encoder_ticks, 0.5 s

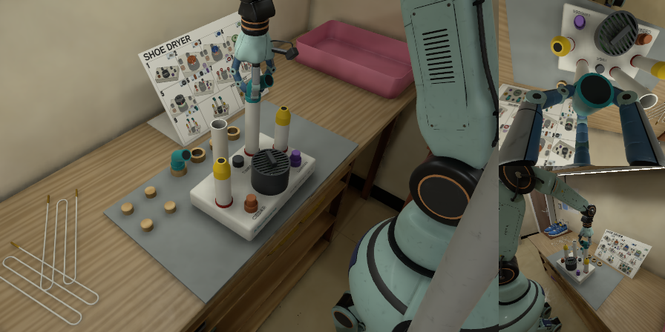R joints 9 17 99 1 59 -84, 470 -76 268, 0 0 -100, 28 96 0, 27, tips 0 -20 146, 20 13 147, -18 11 145. Torso joints 306. Base. Camera 2 531 756, 44 -56 -70, -78 -62 1
2155,2236,3178,2062,2714,1096,27,0,-20,146,20,13,147,-18,11,145,306,0,0,2048

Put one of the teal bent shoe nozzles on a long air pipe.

2155,2210,3134,2060,2789,1098,63,0,-38,146,34,20,147,-34,20,146,306,0,0,2048
